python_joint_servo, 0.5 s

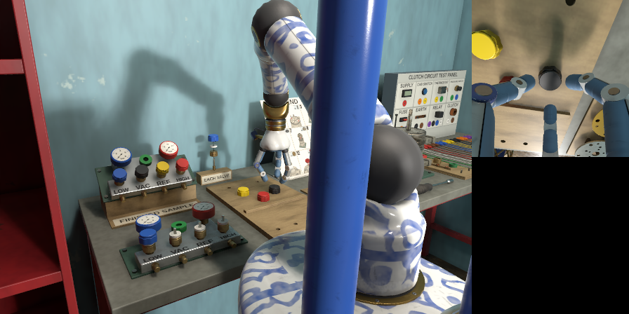R joints -11 48 -32 85 28 55 69, 587 -89 51, 0 -1 -100, -13 -99 1, 43, tips 0 -30 146, 26 15 146, -26 15 147. Torso joints 513. Base. Camera -306 328 407, 91 -30 -29, -31 -95 -1
arm.servo_j([-0.199, 0.842, -0.563, 1.482, 0.495, 0.961, 1.201])
arm.gripper.move(0.043)
arm.move_thumb(0.000, -0.030, 0.146)
arm.move_index(0.026, 0.015, 0.146)
arm.move_middle(-0.026, 0.015, 0.147)
torso.move(0.513)
base.move(0.000, 0.000, 0.000)

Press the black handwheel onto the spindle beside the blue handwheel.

arm.servo_j([-0.181, 0.902, -0.534, 1.481, 0.520, 0.907, 1.188])
arm.move_middle(-0.025, 0.015, 0.146)
